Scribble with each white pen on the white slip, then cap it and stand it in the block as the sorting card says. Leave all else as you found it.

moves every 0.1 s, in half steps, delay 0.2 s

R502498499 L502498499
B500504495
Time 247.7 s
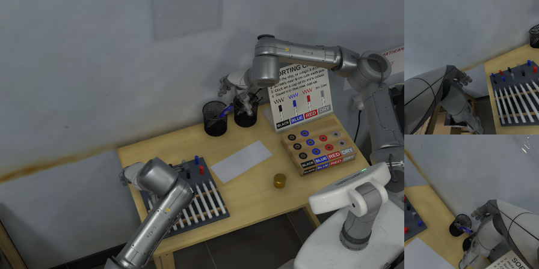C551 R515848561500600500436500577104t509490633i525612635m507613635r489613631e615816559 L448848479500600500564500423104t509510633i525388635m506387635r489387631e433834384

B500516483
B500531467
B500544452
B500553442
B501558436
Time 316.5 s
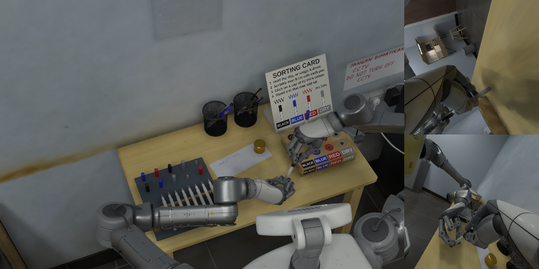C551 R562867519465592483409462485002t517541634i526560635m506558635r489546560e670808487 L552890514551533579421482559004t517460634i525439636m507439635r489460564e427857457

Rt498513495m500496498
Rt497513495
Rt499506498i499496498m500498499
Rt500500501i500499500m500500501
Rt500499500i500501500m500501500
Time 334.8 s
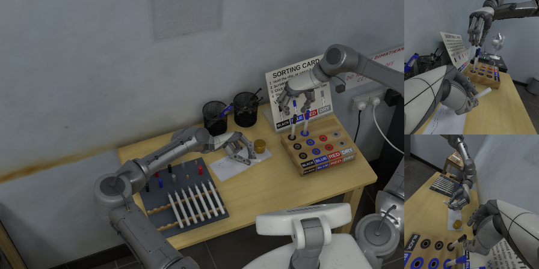C551 R564856560496600497400496500034t514526634i526576635m507576635r490543571e649799502 L525887534563569466443512419004t517459633i526439635m507438635r489460565e429832463

R499498498 L483500490
L485498484
L486498482
L487500479
L485500484
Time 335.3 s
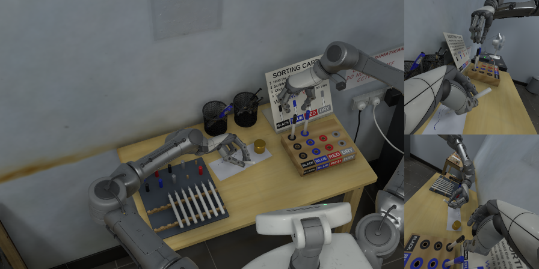C551 R564854560496600497400496500034t514526634i526576635m507576635r490543571e649798502 L521887532563569466443512419004t517459633i526439635m507438635r489460565e426832460

L482498492
L481498495
L481498495
L483500490
L485498484
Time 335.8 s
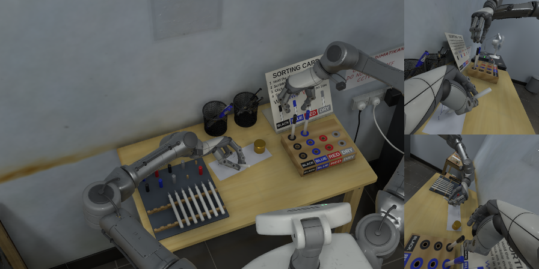C551 R564854560496600497400496500034t514526634i526576635m507576635r490543571e649798502 L516887529563569466443512419004t517459633i526439635m507438635r489460565e423832457

L486492486
L487482490
L495472487e490502491
L503462481e491494493
L509462475e493482492
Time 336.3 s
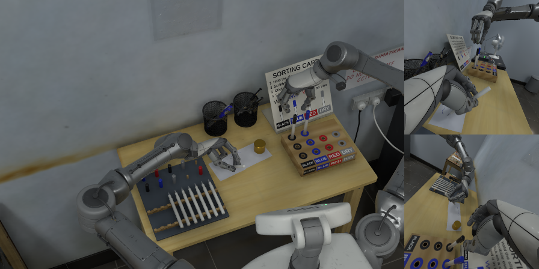C551 R564854560496600497400496500034t514526634i526576635m507576635r490543571e649798502 L513885527563569466443512418004t517459633i526439635m507438635r489460565e419832454

L514466475e496480495
L511478480e500486500
L504488490
L500494496
hold
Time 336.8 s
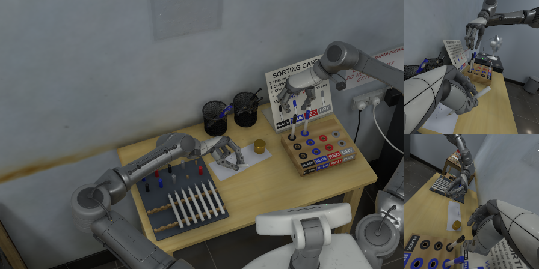C551 R564854560496600497400496500034t514526634i526576635m507576635r490543571e649798502 L516877522563569466443512418004t517459633i526439635m507438635r489460565e417827451

hold
hold
R476496488502498499500t500502500i500497500m500497500 L507494495513506501500
R448496478502494499500t500501500i500499500m500499500 L516490491526514507500
R418500468502488499500t500506499i499497499m500497499r500500499 L523486488541520510500
R400504465502486499500t500502500i500498500m500498500r499500500 L531484485553524513500e507486506
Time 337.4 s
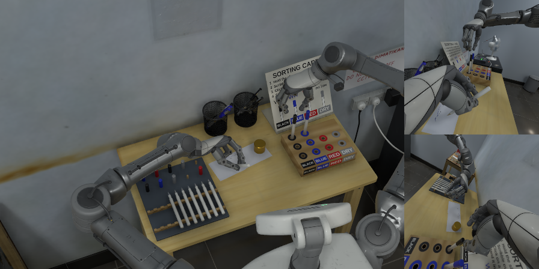C551 R561854559496600498400496499032t515526634i526574635m507574635r490543571e648798503 L517877522562572468441516421004t517459633i526439635m507438635r489460565e417826451

R384514463501486497500i500499500m500499500 L536482483560528515500
R376522466503488497500t500506499i500497500m500497500r500500498e408496539 L540482482564530515500
R373532469502490499500t500501500i500499500m500499500r501500500e402504540 L540484482566530514500
R374534471503490501500t500504500i500498500m500498500 L540488482567530516500
R377536472503490501500t499497501i500501501m500501501 L540496482567530516500e515468509
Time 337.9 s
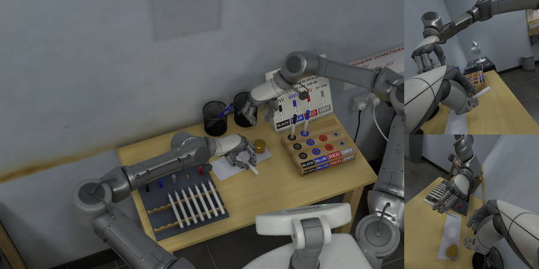C551 R532858551499600499401498487024t515532633i525571635m507571635r489543570e631796511 L525873520546589497421540453004t517459633i526439635m507438635r489460565e418822452

R379534473502490499500i500501500 L540504482564528515500e525452514
R396530477502492499500 L534508482553526513500e525458514
R416524480503494501500t500499500 L529508482543522511500
R429520483503496501500 L526510485538518508500
R417524482503494501500 L524514486544518508500
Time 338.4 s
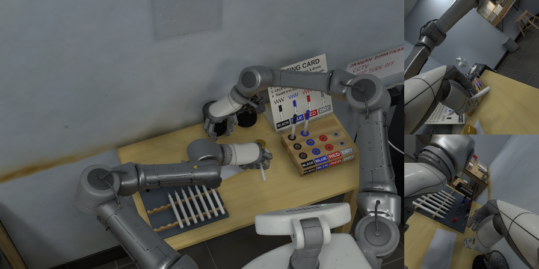C551 R502867544500600499402500478026t515530634i525572635m507572636r490543571e604799518 L534873518538586535409540500004t517459633i526439635m507438635r489460565e424810455

R396530477503492501500 L533516485556526512500
R391540475503492501500 L536522483564530513500
R403546479503492501500 L537522485566530514500
R436550485 L537524485567530516500
R471548492501498502500 L537522485565530517500
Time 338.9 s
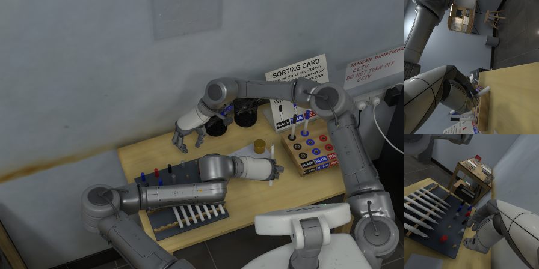C551 R477876539500600500404500472026t515529634i525572635m507572636r490543571e581807519 L542877515540566564409521536004t517459633i526439635m507438635r489460565e421834456

R495534498 L534528488557528514500
R504518499 L529536491547522509500
R502506499 L517542493531514507500
L507540497514506503500
L502530499
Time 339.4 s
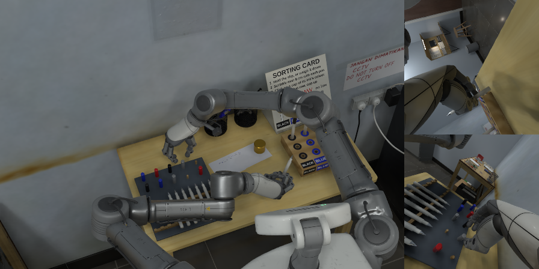C551 R471885538500600500405500470026t515529634i525572635m507572636r490543571e572815519 L551884513551534579420486558004t517459633i526439635m507438635r489460565e425849458

L501516497
R503498497
L501500497
hold
hold
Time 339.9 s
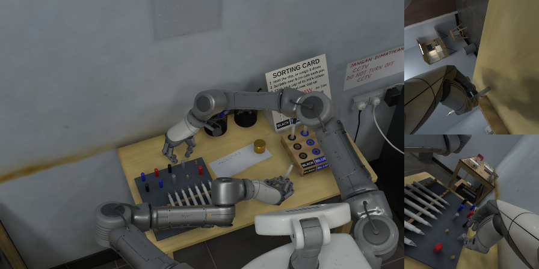C551 R471885538500600500405500470026t515529634i525572635m507572636r490543571e572815519 L551889513552531579421483559004t517459633i526439635m507438635r489460565e426856457

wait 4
R504498499 L504498499
L504498499501500502500
hold
hold
R506510498t501503500i500497500m500496500
R507522497499502498500t501505500i500496500m500494500
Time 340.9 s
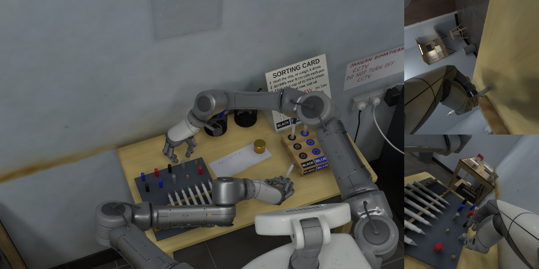C551 R471885538500600500405500470026t515529634i525572635m507572636r490543571e573815519 L552889513552531579421482559004t517459633i526439635m507438635r489460565e427856458

R506528498i500496500 L502500499
R503524497t501504500i500496500m500494499
R501518497t501504500i500496500m500494499
R501510497i500496500m500495500
Rt501504500i500496500m500496500
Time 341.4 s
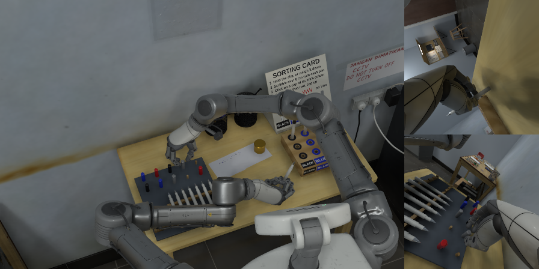C551 R472891538501600500404500471016t516534634i525568635m507565635r490543571e573818520 L552889513552532579421482559004t517459633i526439635m507438635r489460565e427856458

Rt501504500i500496500m500496500
Ri500495500m500495500
R502494499t500499500i500497500m500498500
R502478499t500505498i499498499m500498499
R504458499t501512496i499496498m500497497r500500497
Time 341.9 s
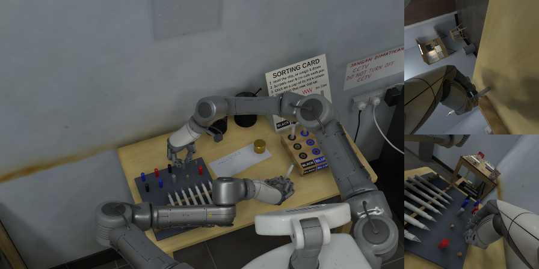C551 R472892538500600500404500471005t517539634i526562636m507559636r490543571e573819520 L552889513552531579421482559004t517459633i526439635m507438635r489460565e427856458

R516444498501500502500t502517494i499494497m499495496
R534438499499500503500t501515495r500500497
R570440502496502506500t501513495i498492497m499494497r500500497
R601444505493504509500t501512496r500500497
R621448505494504511500t500512496m500495498r500500497
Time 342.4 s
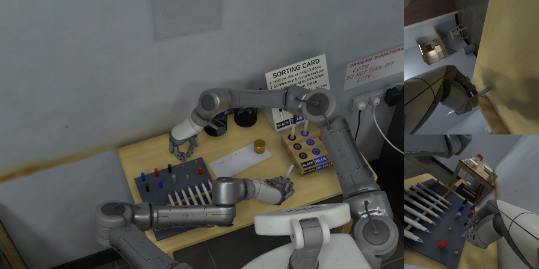C551 R475882538499600500404499471001t517542633i526562635m506557634r490543568e577812520 L552889513552531579421482559004t517459633i526439635m507438635r489460565e427856458

R625450506493504509500t500512496r499500497
R623448506491502510500t500512496r499501497
R623448505491502510500t500512496r500501497
R624450504491504510500t500512496r500501498
R625452499491504510500t500512496r500501498
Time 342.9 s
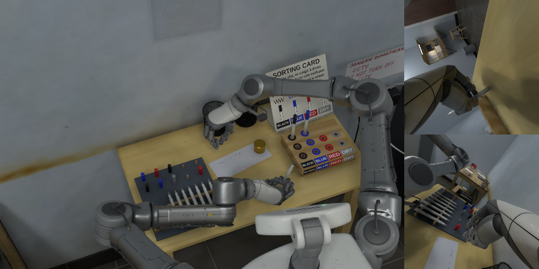C551 R504868539490599495404489475001t517542633i525562635m506557634r489544563e611805519 L552889513552532579421482559004t517459633i526439635m507438635r489460565e427856458

R625458489491504510500t500512496r500501499
R624466476491504510500t500512496r500502499e614504445
R620480456490504513500t500512496e614506435
R613492439488504513500t500512496
R597502435491504510500t499512496
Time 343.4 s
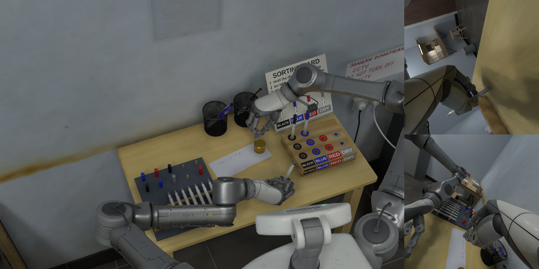C551 R537856538479597490405477480001t517542633i525562635m506557634r489546560e644805508 L552890514552532579421482559004t517459633i526439635m507438635r489460565e427856458

R579508440492502507500t499512496
R557512453t499512496
R538512465t499512496
R520508479t499512496i498491497
R509504490t499510496i499492497m500497499
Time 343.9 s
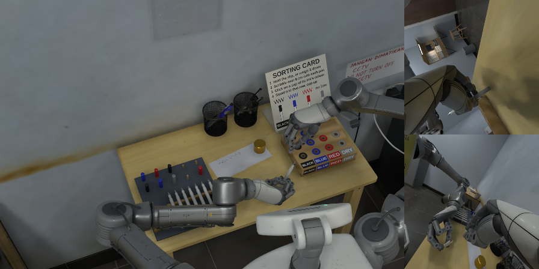C551 R560856523470594485407467485001t517542634i525562635m506557634r489547560e668807489 L552889513552532579421482559004t517459633i526439635m507438635r489460565e427856458

R503500497t498507498i499493498m500498500
Rt498507498
Rt498507498i498494498m500497499
R499498496t499509497i498493498
Rt499510497
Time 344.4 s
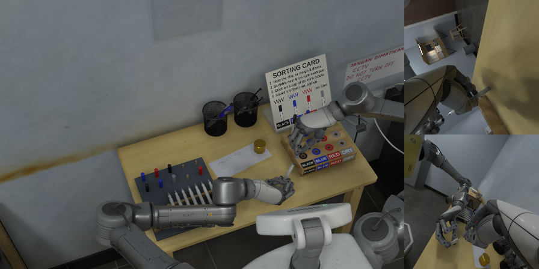C551 R563858521470594484407468485002t517541634i526561635m506557635r489547560e670807487 L552890514552532579421482559004t517459633i526439635m507438635r489460565e427856458

Rt498510497
Rt498510497
Rt498509497
Rt498509497
Rt498509497
R497498497t498509497
Rt498509497
Rt498509497
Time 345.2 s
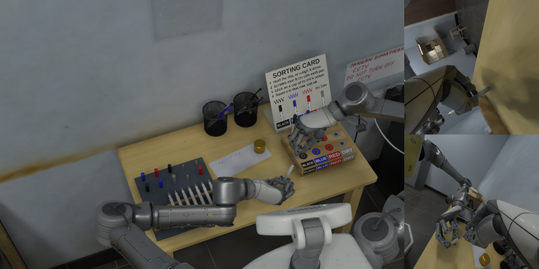C551 R563858521470594484407468485002t517541634i525561636m506557635r489547560e670807487 L552890514552532579421482559004t517459633i526439635m507438635r489460565e427856458

Rt498509497
Rt498509497
Rt498509497
R500502496501500502500t498509497
R501512493499500507500t497509497
R501520491499502507500t497509497
R496524491500502504500t497509497
R493524492t497509497i499493497
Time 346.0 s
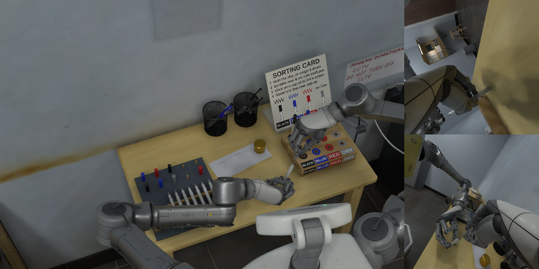C551 R563859520468593484407466485002t517541634i525561636m506557635r489547560e671808486 L552890514552532579421482559004t517459633i526439635m507438635r489460565e427856458

R489524494t497509497
R489524494t497509497
R491520495t497509497
R496512495t497509497
R498504494t497509497
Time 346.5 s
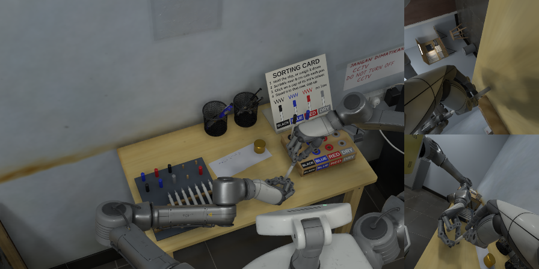C551 R561866519466593484408464486002t517541634i526561635m506557635r489547560e671811488 L552890514552532579421482559004t517459633i526439635m507438635r489460565e427856458

Rt497509497
Rt497509497
Rt497509497
Rt498505499i499497499m500499500
Rt500501500i500499500m500499500
Rt500499500i500501500m500501500
hold
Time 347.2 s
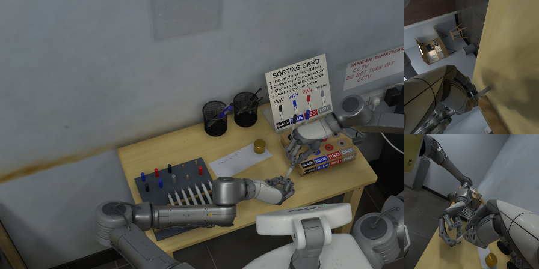C551 R561868518466593484408464486002t517541634i526561635m506557635r489547560e670812488 L552890514552532579421482559004t517459633i526439635m507438635r489460565e427856458

Rt500499500i500501500m500502500
Ri500501500m500502500
Rt499495500i500505500m500506500
Ri500506500m500510500r500498505
Ri500504500m500507500
Ri500501500r500499506
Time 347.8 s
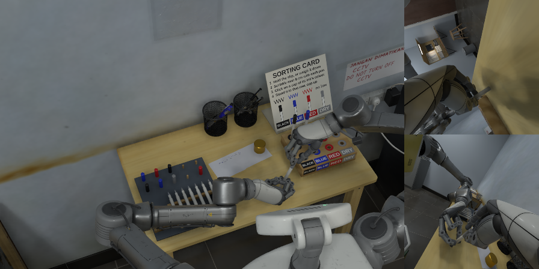C551 R561868518466593484408464486008t516538635i526564636m506560635r489547560e670812488 L552890514552532579421482559004t517459633i526439635m507438635r489460565e427856458

Ri500499500r500499506
Rr500499505
R502492499r500499504
R506482500501500497500
R509474501503500497500
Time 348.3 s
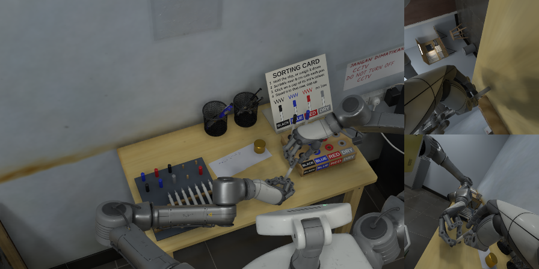C551 R561868518466593484408464486017t516534634i526568636m506567635r489544569e670812488 L552890514552532579421482559004t517459633i526439635m507438635r489460565e427856458

R511474500503500497500
R514482503504500499500
R518496508
R515504511
R509508507
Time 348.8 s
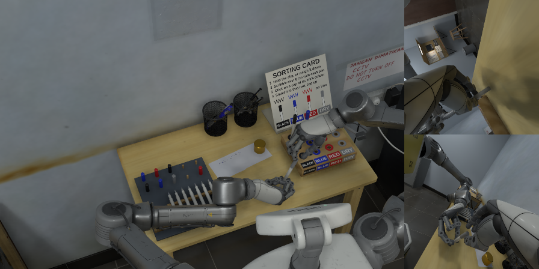C551 R564863519468594486407466485017t516534634i526567636m506567635r489544571e672809486 L552889513552532579421482559004t517459633i526439635m507438635r489460565e427856458

R498512501
R489516494
R484516493
R484520493i500503501
R487520494i500506502
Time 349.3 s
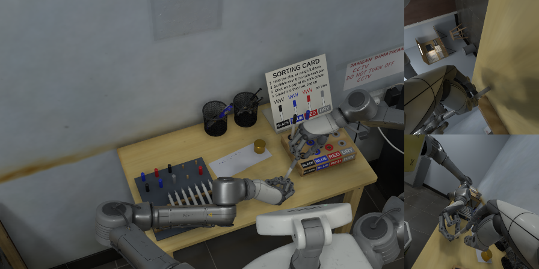C551 R565865521467593486407465485015t516534634i525564634m506567635r489544571e672810486 L552890514552532579421482559004t517459633i526439635m507438635r489460565e427856457

Ri501510504
Ri502514505
R493516494i503517506
Ri503520507
R500512496i503522507
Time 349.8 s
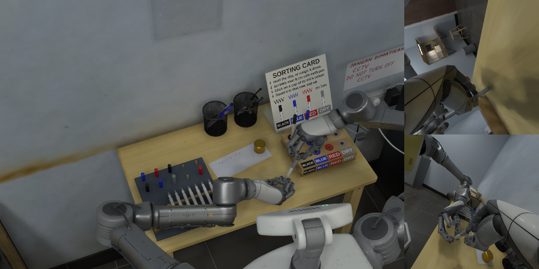C551 R564866521467593486407465485011t516534634i524557631m506567635r489544571e671811487 L552890514552532579421482559004t517459633i526439635m507438635r489460565e427856458

R510502498i503523507
R510496498i503522505
R504492499
R495488493i501507501
R485486484i499494499
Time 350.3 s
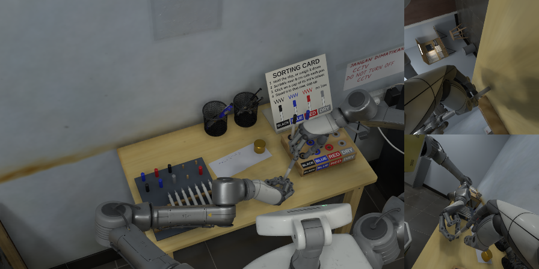C551 R565865521467593486407465485021t516534634i527575638m506567635r489544571e672810486 L551890513552532579421482559004t517459633i526439635m507439634r489460565e426856457

R480494482i498487498
R482508488i498487497
R485522491i499492498e490502513
R488530492
R491524493
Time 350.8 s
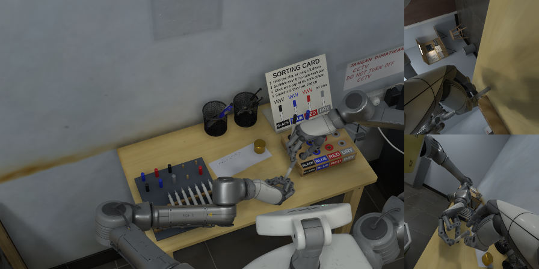C551 R563864519468594486407466485019t516534634i526570636m506567635r489544571e671810486 L552889513552531579421482559004t517459633i526439635m507439635r489460565e427856458

hold
hold
R499498498
hold
Rt501503500i500497500m500497500 Lt503486495i499507497m499507497
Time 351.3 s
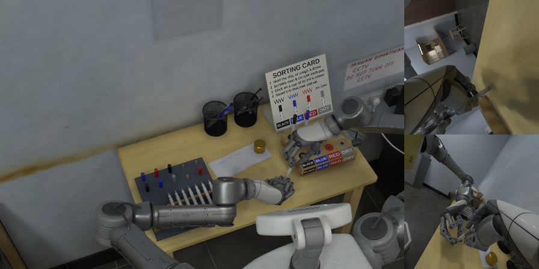C551 R561869518468594486407466485017t516534634i525567635m506567635r489544571e670811488 L552889513552532579421482559004t517459633i526439635m507439635r489460565e427856458

Rt501505500i500495500m500496500 Lt500501500i500501500m500501500
Ri500495500m500496500 Li500499500m500499500
Rt501505500i500495500m500495500
Rt501504500i500495500m500496500 Lt500499500i500498500m500499500
Rt501505500i500495500m500495500 Lt500500499m500499500
Rt500501500i500499500m500499500 Lt499504500i500495500m500495500
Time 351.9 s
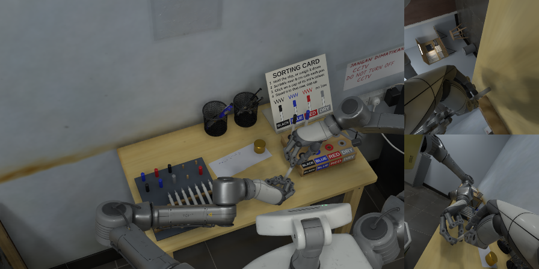C551 R561869518468594486407466485007t517539634i526562636m506562635r489544571e670811488 L552890514552532579421482559008t517462634i526438635m507437635r489460565e427856458

Rt501507497i499497498m500498498r500500499 Lt499505500m500495500r500498503
Rt501514495i498495497m500495497r500500497 Lr500498504
Rt502517494i498492497m500493497 Lr500498504
Rt501515495m500493497r500500497 Lr500498503
Rt501514495r500500497 Lr500498502
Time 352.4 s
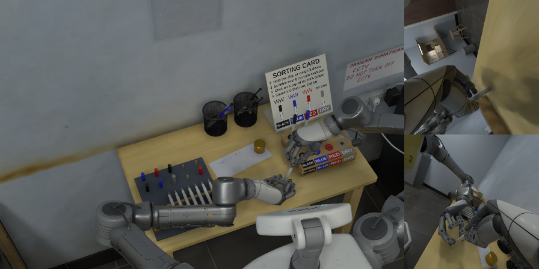C551 R561869518468594486407466485003t517541634i526560635m507560635r489544570e670811488 L552889514552532579421482559017t516466634i526433635m507432635r489459568e427856458

Rt501514495r500500497 L494492490r500499502
Rt501514495r500500497 L484482476
R503490503t501514495r500501497 L468472470490496497500
R511478511t501514495r500501497 L450464473474486495500
R513460516503504490500t501514495r500501497 L432458480458476493500
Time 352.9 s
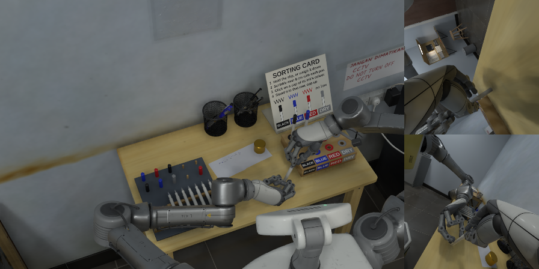C551 R561869518468594486407466485002t517542634i526560636m507560635r489544565e670811488 L551888511552532579421482559018t516467634i526432635m507432635r489457571e425855456

R506442515508510477500t501514495 L420458489444470490500
R496428512514518464500t501514495r500501498 L406462492437466489500
R493422516515524453500t501514495 L394468489435464488500
R507436527513522458500t501514495r500501499 L396480484442466489500
R532464543508512477500t501514495 L409492483454474493500
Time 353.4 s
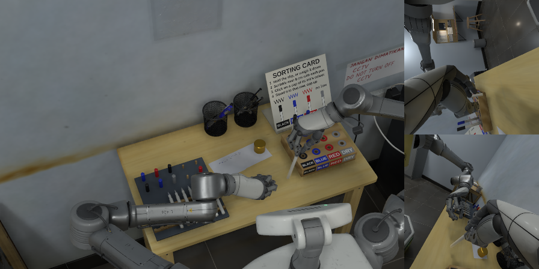C551 R563858522481598493402480490002t517542634i526560636m507560635r489545561e669804486 L532880507539559571410509542019t516467634i526432635m507432635r489457571e412837446

R552488550t501514495r500501500 L423502481464482495500
R563496554t501514495 L424504483466482496500e538328476
R568498561502500499500t501514495 L411508482464480497500e553340483
R573498568t501514495 L396510477462478496500e543382478
R579498574t501514495 L385514471457478496500e522428469
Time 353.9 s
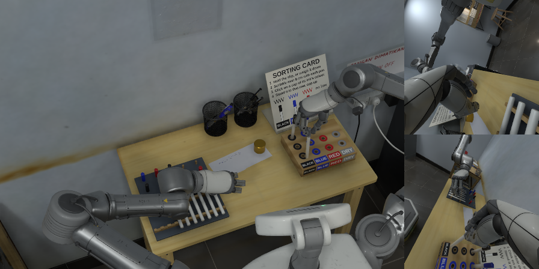C551 R573849534499600500400499500002t517542634i526560636m507560635r489547560e667798486 L508879501531581549405529512019t516467634i526432635m507432635r489457571e409802432

R583496579t501514495 L377518468455476495500e498470464
R577500579t501514495 L380522469455478495500e476506458
R562502574t501514495 L389522471457480494500e464534458
R541514553t501514495 L419530476468486496500e471540475
R518522527t501513495 L454536486482492499500e481536495
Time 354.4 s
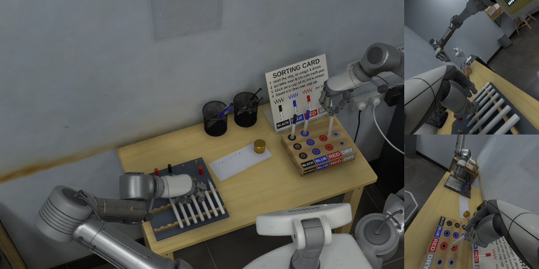C551 R594849554499600500400499500002t517542634i526560636m507560635r489547560e667801487 L478882494529593523408534480019t516467634i526432635m507432635r489457571e411787421

R506520510t501513495 L482528492e489528504
R501510504t501513495 L494512496496500501500e493518503
Rt501513495 L497504497
R499500496t501513495
Rt501513495
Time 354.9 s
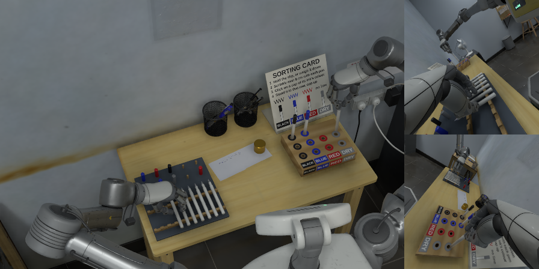C551 R600853563499600500400499500002t517542634i526560636m507560635r489547560e665803491 L467889490529595510411531468019t516467634i526432635m507432635r489457571e405795417

Rt500513496
Rt500513496
Rt500513496
Rt501514495
Rt501514495
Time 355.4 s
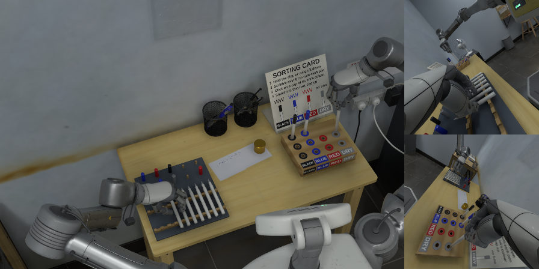C551 R600854563500600501400500500002t517542634i526560636m507560635r489547560e665803491 L466889490529595510410531468019t516467634i526432635m507432635r489457571e405795417

Rt501514495 Li500501500m499501500
R501498491t500514495 L499508496502498499500i499500500m499500500
R501498487t500514495 L498518494t500494499i499503499m499503499r500500499
R502500488t500514495 L500522494501498502500t500501500i500501500m500501500r500499500e489528500
R500502494t500514495 L500522496t500499500i500501500m500502500e489528500
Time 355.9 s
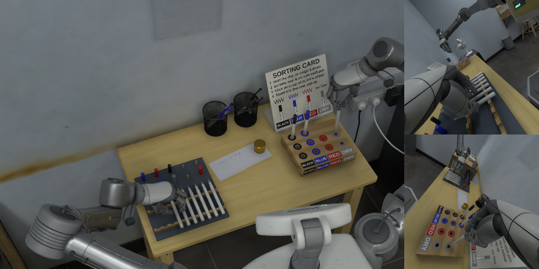C551 R600854562500600501400500500002t517542634i526560636m507560635r489547560e665803490 L466890490529595510411531468018t516467634i526433635m507432635r489457571e405796417

R499504496t500514495 L499518498t500492498i500504499m500504499r500500499e493524505
R499504498t500514495 L500512500t500502500i500500501m501500500r500501500e493522503
Rt500514495 L499508498t499502500i500499500m500499500
R501500497t500513495 L499506498t500494499i499503499m500504499r500500499
R499502498t500513495 L499506498t501487496i499507497m499507497r500500497
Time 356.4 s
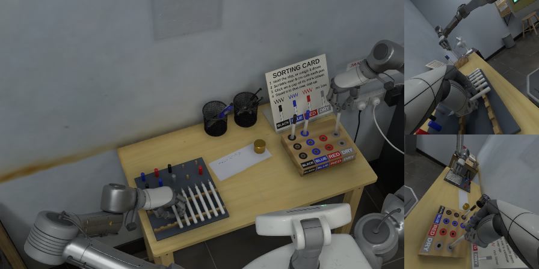C551 R600855561500600501400500500002t517542634i526560636m507560635r489547560e666804489 L466895490528595511411530467009t517461633i525436635m507436634r489457571e402802416

R499504498t500513495 Lt501481494i499510497m499510496r500500497
R499504498t500513495 Lt501487495i499508498m500508497r500500497
R499504498t500513495 Lt500490497i499506498m500506498r500500497
R499504498t500513495 Lt500494498i499505499m500505499r500500497
R499504496t500513495 Lt499497499i499503499m500503499r500500497
